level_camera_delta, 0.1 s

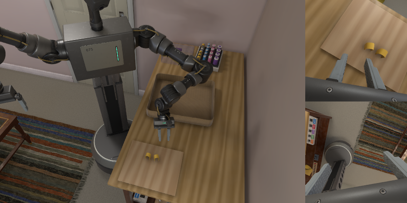R -590 723 575, 0 100 0, -96 0 -29, 110. L 70 1064 656, 3 87 -49, -100 1 -6, 36. Base. Camera 1194, 0 75 66, 100 -1 0

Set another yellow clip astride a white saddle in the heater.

R500500500 L451511471499520500500 B500500500
